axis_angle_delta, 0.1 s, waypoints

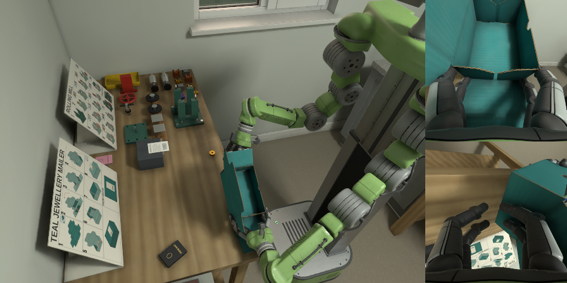R 510 -100 964, 41 46 -79, -22 89 40, 19, tips 18 -21 146, 18 14 144, -18 21 147, -18 -21 147. L 505 106 894, -1 -96 -27, -100 1 0, 124, tips 18 70 148, 18 -70 148, -18 -60 151, -18 58 152. Base. Camera 822 594 1893, -21 -66 -72, -96 26 4

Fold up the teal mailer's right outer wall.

right position: -0.5 1.4 -0.9; rotation: -0.80 -0.41 -0.44 10.7; gripper: 3.2; thumb: 0.0 0.0 0.0; index: 0.0 1.4 0.4; middle: 0.0 0.9 0.1; ring: 0.0 0.0 0.0
left position: 0.2 -0.9 0.2; rotation: 0.74 0.18 0.65 1.2; gripper: 11.0; thumb: 0.1 -1.5 0.4; index: 0.0 2.4 0.5; middle: 0.0 1.5 0.2; ring: 0.0 -1.3 0.1
base: 0.0 0.0 0.0
